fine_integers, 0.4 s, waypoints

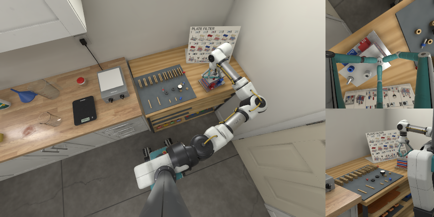R 500 -601 97, 0 -1 -100, 88 48 0, 17, tips 0 -14 165, 13 7 167, -13 7 167. Base. Camera 72 -32 970, 34 -13 -93, -36 -93 -1
50022,-60072,9655,15943,27004,-43,1662,0,-1428,16504,1323,725,16678,-1298,703,16692,0,0,0

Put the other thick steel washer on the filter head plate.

50045,-60065,8440,15937,27007,-39,186,0,-1071,16347,748,435,16378,-748,365,16392,2,7,0
